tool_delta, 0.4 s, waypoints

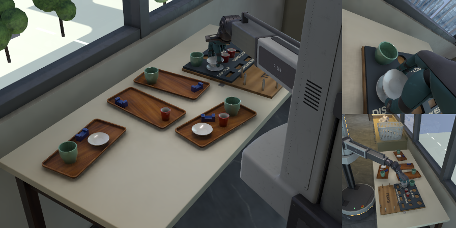R 170 868 1701, 0 100 0, -27 0 96, 62, tips 15 9 122, 24 87 123, 6 85 123, -8 28 64, -17 31 56. Base. Camera 1755, -1 56 83, 100 2 0

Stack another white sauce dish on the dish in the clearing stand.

R500501509500504500485t500513499i499495501m500492499r500500499l501500501 B500500500
